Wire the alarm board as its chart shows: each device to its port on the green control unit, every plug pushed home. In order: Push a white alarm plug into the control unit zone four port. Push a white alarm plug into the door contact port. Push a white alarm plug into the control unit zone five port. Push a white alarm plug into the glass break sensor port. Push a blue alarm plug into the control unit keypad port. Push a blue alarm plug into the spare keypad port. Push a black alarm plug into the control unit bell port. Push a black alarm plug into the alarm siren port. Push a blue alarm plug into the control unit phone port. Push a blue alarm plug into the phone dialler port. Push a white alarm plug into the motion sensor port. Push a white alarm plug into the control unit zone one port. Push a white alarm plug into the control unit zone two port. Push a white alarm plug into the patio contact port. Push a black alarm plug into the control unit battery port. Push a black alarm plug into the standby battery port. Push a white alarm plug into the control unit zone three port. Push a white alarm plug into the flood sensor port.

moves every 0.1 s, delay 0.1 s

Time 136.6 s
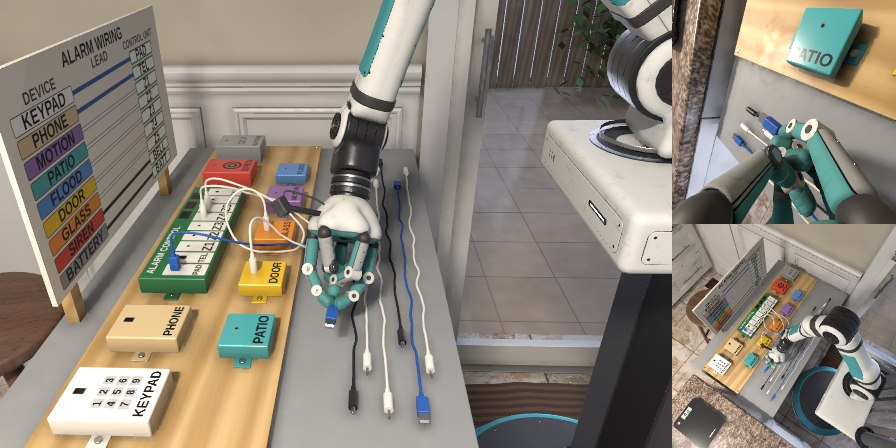C529 R497615407483577438550561562016t500532588i506496643m497492626r494504643l517505604e552476441

R479468492501476524500
R478471491502476524500
R477476490502476524500
R475480490502476524500
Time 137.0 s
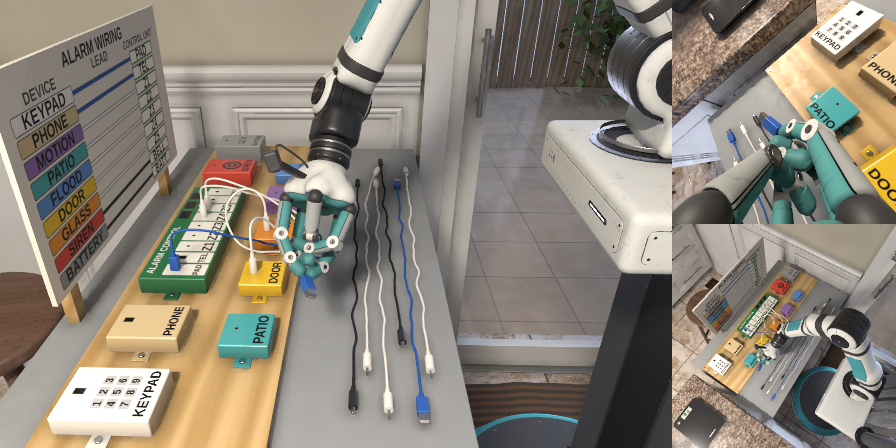C529 R487601403479571433499568573016t500532589i506496643m497492626r494503643l517505604e557472439

R473485490502475523500
R472489489501475523500
R470493488501476524500
R470496488501476524500
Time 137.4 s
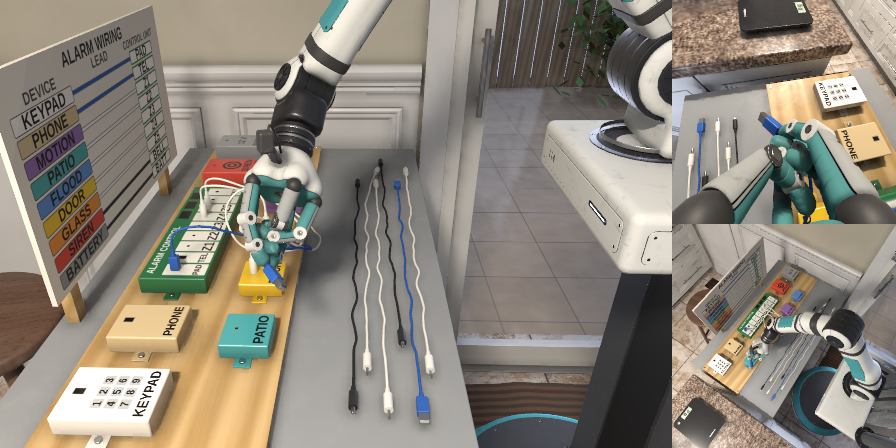C529 R475594398482566427449557565016t500532588i506496643m497492626r493503643l517505604e552475438

R471498488501476524500
R471499488501477525500
R470499488501478526500
R470499488501478526500
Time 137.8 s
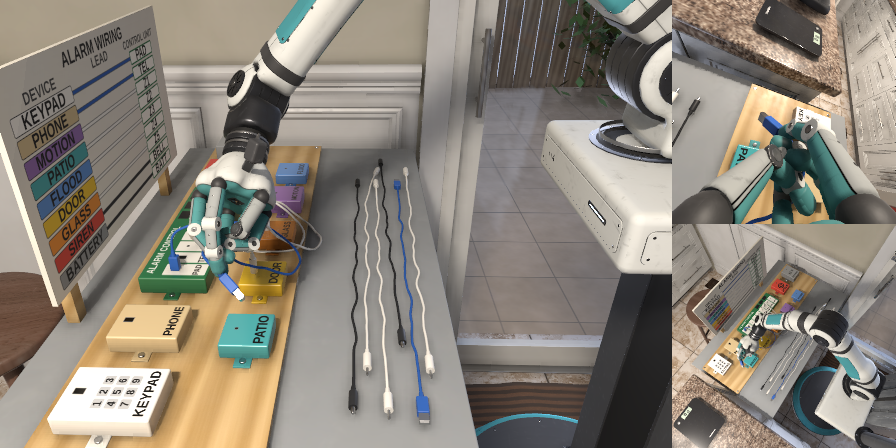C529 R461593392486562422413530539016t500532588i506496643m497492626r493503643l517505604e543483437

R470499488501478526500
R470499488501478526500
R469499488501479526500
R468500488500479527500
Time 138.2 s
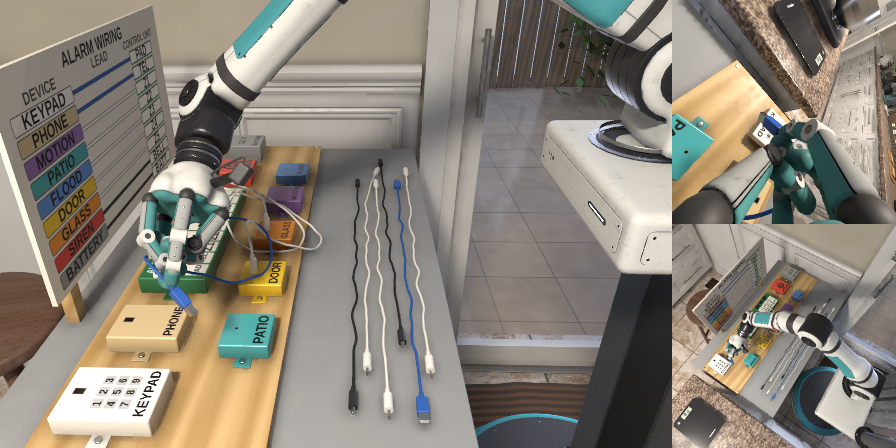C529 R447593386490558419401492506016t500532589i506496643m497492626r493503643l517504604e535494435

R468501487500480528500
R468504486500481528500
R469512487501482527500
R470520489501483526500
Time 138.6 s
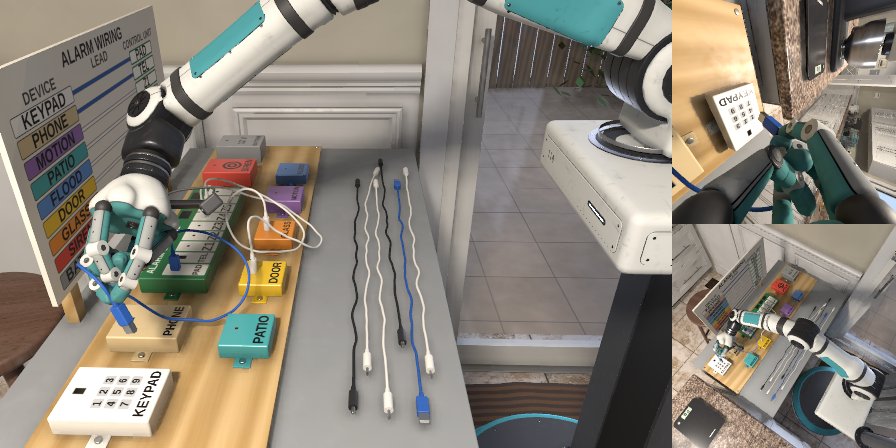C529 R433594380493555417415452476016t500532588i506496643m497492626r493503643l517505604e526509433

R478526491500488519500
R487529494499494511500
R494520498499498505500
R497509500500500502500
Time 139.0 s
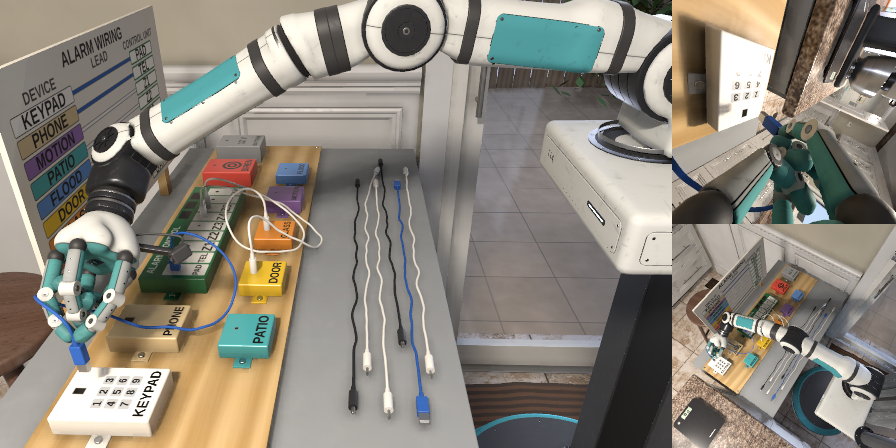C529 R422605375494554416438432461016t500532589i506496643m497492626r493503643l517505604e520531431

R499502501
hold
hold
hold
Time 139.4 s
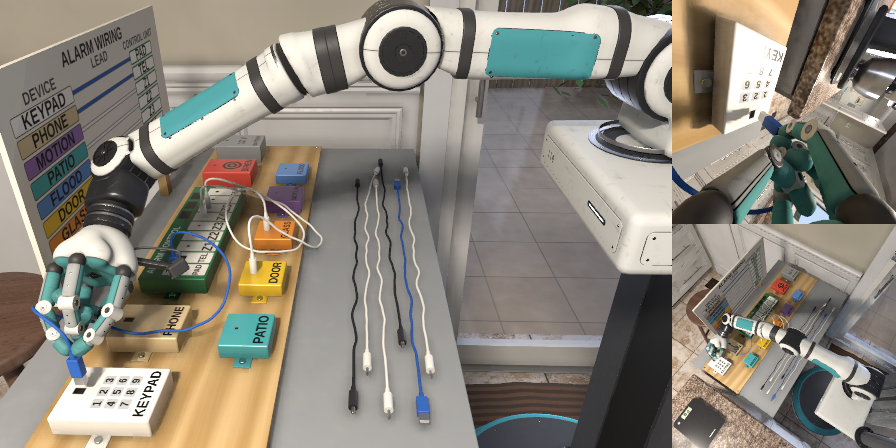C529 R421608375493554416440431461016t500532588i506496643m497492626r493503643l517505604e520534431

R501500500503499502500
R500501499506498504500
R500502499507498504500
R500503500507499503500
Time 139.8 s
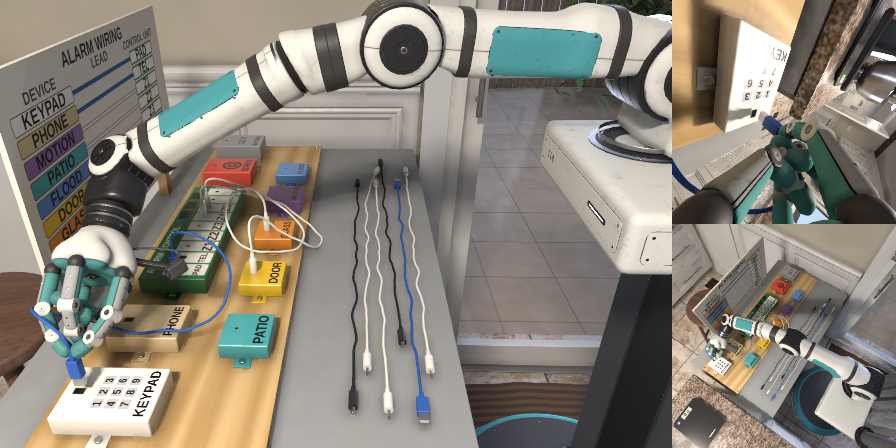C529 R421609374493558419443431456016t500532589i506496643m497492626r493503643l517505604e520533430

R500504499505499502500
R500505498
R501505500
R502503501
